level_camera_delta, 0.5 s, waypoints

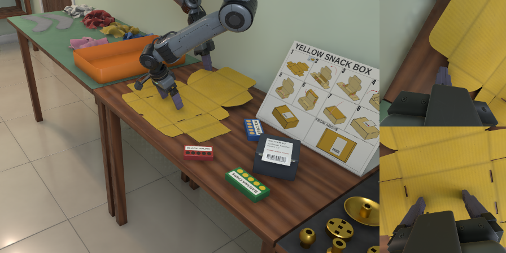R -45 646 1253, 33 91 24, 58 0 -81, 94. L 105 618 1511, 27 95 -16, -51 1 -86, 0. Base. Camera 666, 2 52 85, 100 -4 0

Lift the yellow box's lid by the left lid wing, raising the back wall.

R502509499500500500501 L454439466494518493500 B500500500
